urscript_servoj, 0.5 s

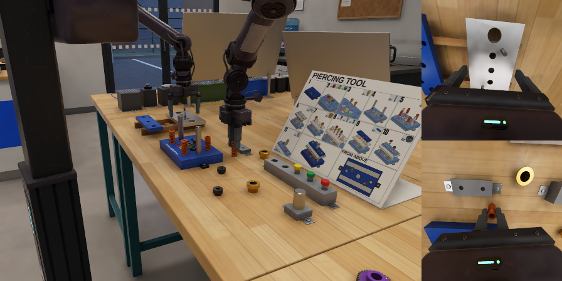R joints 76 27 -115 90 -58 -13 -26, 430 -116 43, 0 0 -100, -4 -100 0, 19. L joints 81 45 -117 82 -56 -3 28, 488 288 58, 0 0 -100, 98 -17 0, 110. Torso joints 909. Base. Camera -219 -888 403, 55 77 -33, 81 -58 -1
servoj([1.3308, 0.4774, -2.0062, 1.5738, -1.0154, -0.2185, -0.4475]) # right
rq_move(211) # right
servoj([1.4074, 0.7880, -2.0394, 1.4376, -0.9706, -0.0461, 0.4913]) # left
rq_move(0) # left
set_torso([0.909])
set_base([0.000, 0.000, 0.0000])

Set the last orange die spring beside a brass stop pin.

servoj([1.3599, 0.4570, -1.9691, 1.6406, -1.0830, -0.2265, -0.3633]) # right
rq_move(238) # right
servoj([1.4074, 0.7890, -2.0396, 1.4377, -0.9701, -0.0459, 0.4907]) # left
set_base([0.000, 0.000, 0.0001])
